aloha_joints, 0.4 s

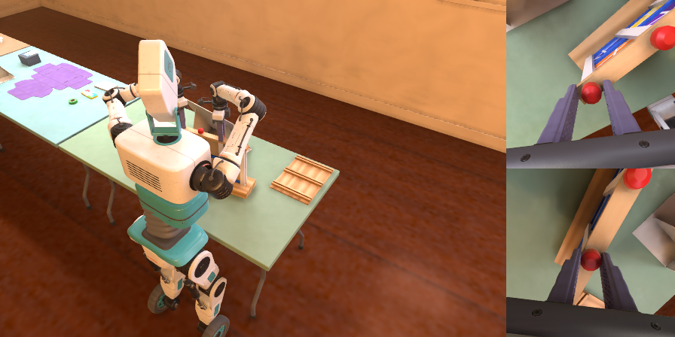R joints 121 -4 -114 75 128 -76 130, 447 65 309, 0 0 -100, 89 46 0, 28. L joints 87 61 -69 111 96 -108 -151, 411 296 311, 0 0 -100, -38 -93 0, 37. Torso joints 394. Base. Camera -609 -839 1334, 62 42 -66, 57 -82 1
[1.519, 1.067, -1.205, 1.941, 1.668, -1.883, -2.644, 0.29, 2.107, -0.071, -1.996, 1.306, 2.230, -1.326, 2.263, 0.22, 0.394, 0.000, 0.000, 0.000]

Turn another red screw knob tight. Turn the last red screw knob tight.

[1.524, 1.074, -1.216, 1.942, 1.671, -1.872, -1.758, 0.29, 2.109, -0.074, -2.002, 1.306, 2.234, -1.320, 2.306, 0.00, 0.395, 0.000, 0.000, 0.000]
